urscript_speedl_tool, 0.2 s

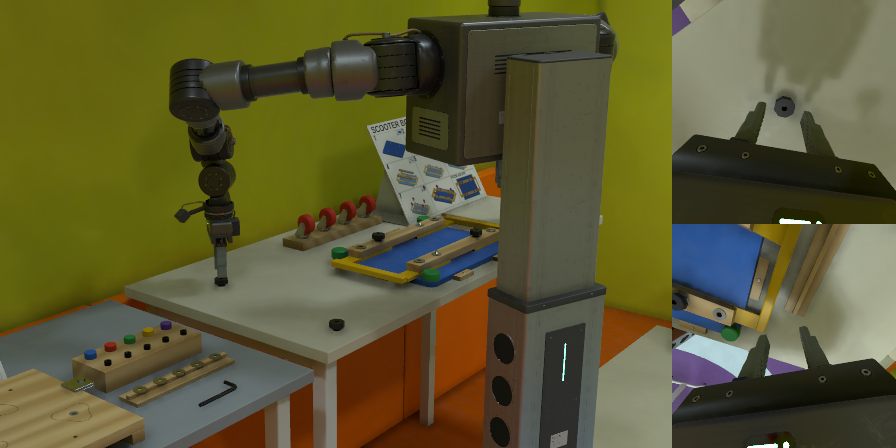R 434 585 2453, 0 100 0, 6 0 100, 43. L -263 685 2036, 0 100 0, -22 0 98, 50. Base. Camera 727, 0 28 96, 100 0 0

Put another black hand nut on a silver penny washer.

speedl(in_tool([0.000, 0.000, 0.000, 0.00, 0.00, 0.00]), a=5) # right
rq_move(156) # right
speedl(in_tool([0.000, 0.000, 0.080, 0.00, 0.00, 0.03]), a=5) # left
rq_move(140) # left
set_base([0.000, 0.000, 0.00])
